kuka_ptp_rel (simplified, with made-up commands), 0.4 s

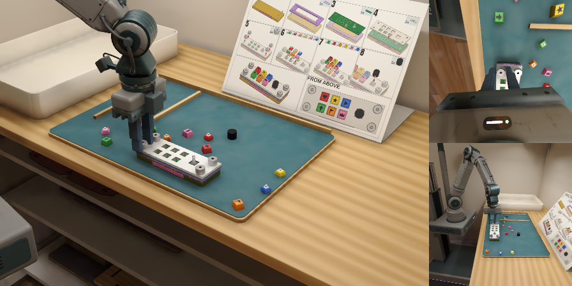R joints -35 22 -71 123 27 53 23, 407 -160 831, 0 0 -100, 96 28 0, 24. Torso joints 344. Camera -167 -991 1428, 58 63 -52, 73 -68 0

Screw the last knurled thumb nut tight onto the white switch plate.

PTP_REL {A1 8.54, A2 -5.50, A3 12.04, A4 0.17, A5 -8.04, A6 -2.62, A7 -39.03}
